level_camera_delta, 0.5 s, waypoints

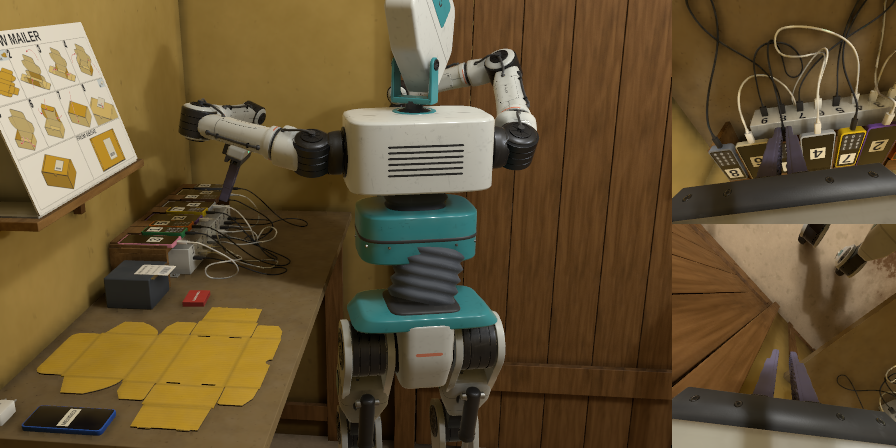R 150 550 2169, -10 98 16, -85 0 -53, 20. L -333 585 2100, -36 93 5, -12 0 -99, 8. Base. Camera 703, 0 31 95, 100 2 0

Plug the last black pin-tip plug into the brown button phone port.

R499500500500500500500 L493500501500500502492 B500500500
